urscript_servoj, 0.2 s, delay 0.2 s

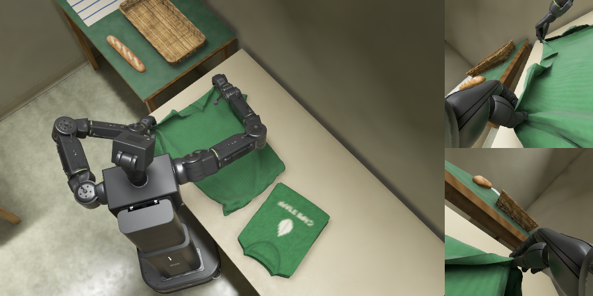R joints 47 72 -67 84 80 -9 -2, 600 -419 53, 42 9 -90, 88 20 43, 0, tips 12 36 105, 22 42 105, 3 42 107, -11 38 103, -23 40 92. L joints 93 16 -120 115 27 -54 106, 447 -76 53, 6 -18 -98, -88 45 -14, 0, tips 15 -33 104, 17 -43 106, 5 -40 106, -11 -38 102, -23 -75 92. Torso joints 689. Base. Camera -599 -215 2030, 39 -7 -92, -26 -97 -4
servoj([0.8184, 1.2488, -1.1613, 1.4714, 1.4003, -0.1513, -0.0371]) # right
rq_move(255) # right
set_thumb([0.012, 0.036, 0.105]) # right
set_index([0.022, 0.042, 0.105]) # right
set_middle([0.003, 0.042, 0.107]) # right
set_ring([-0.011, 0.038, 0.103]) # right
set_little([-0.023, 0.040, 0.092]) # right
servoj([1.6289, 0.2737, -2.0925, 2.0021, 0.4646, -0.9388, 1.8490]) # left
rq_move(255) # left
set_thumb([0.015, -0.033, 0.104]) # left
set_index([0.017, -0.043, 0.106]) # left
set_middle([0.005, -0.040, 0.106]) # left
set_ring([-0.011, -0.038, 0.102]) # left
set_little([-0.023, -0.075, 0.092]) # left
set_torso([0.689])
set_base([0.000, 0.000, 0.0000])

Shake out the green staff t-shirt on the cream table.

servoj([0.8327, 1.2778, -1.1986, 1.4971, 1.3936, -0.1311, -0.0121]) # right
set_thumb([0.015, 0.060, 0.096]) # right
set_index([0.016, 0.029, 0.100]) # right
set_middle([0.004, 0.033, 0.102]) # right
set_ring([-0.010, 0.039, 0.103]) # right
set_little([-0.023, 0.041, 0.092]) # right
servoj([1.6231, 0.2631, -2.0882, 2.0187, 0.4596, -0.9651, 1.8614]) # left
set_thumb([0.015, -0.049, 0.097]) # left
set_index([0.016, -0.032, 0.101]) # left
set_middle([0.004, -0.033, 0.102]) # left
set_little([-0.023, -0.074, 0.092]) # left
set_base([0.005, 0.002, -0.0001])
